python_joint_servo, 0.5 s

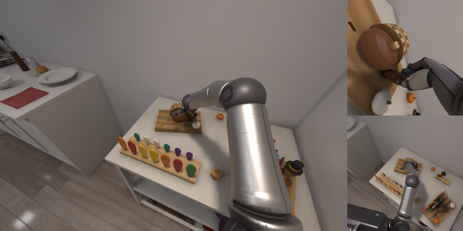R joints 127 26 5 80 89 32 -108, 602 -373 934, -9 -28 -96, 90 -43 4, 1, tips 13 34 105, 19 47 105, 6 47 106, -9 35 48. Torso joints 779. Base. Head -24 43. Camera 127 -36 1458, 67 -30 -68, -41 -91 0
arm.servo_j([2.212, 0.452, 0.083, 1.396, 1.557, 0.557, -1.886])
arm.gripper.move(0.001)
arm.move_thumb(0.013, 0.034, 0.105)
arm.move_index(0.019, 0.047, 0.105)
arm.move_middle(0.006, 0.047, 0.106)
arm.move_ring(-0.009, 0.035, 0.048)
torso.move(0.779)
base.move(0.000, 0.000, 0.000)
head.move(-0.427, 0.746)

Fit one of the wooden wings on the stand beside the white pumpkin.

arm.servo_j([2.173, 0.443, 0.079, 1.384, 1.526, 0.539, -1.839])
arm.gripper.move(0.000)
arm.move_thumb(0.015, 0.049, 0.099)
arm.move_index(0.018, 0.040, 0.103)
arm.move_middle(0.005, 0.038, 0.102)
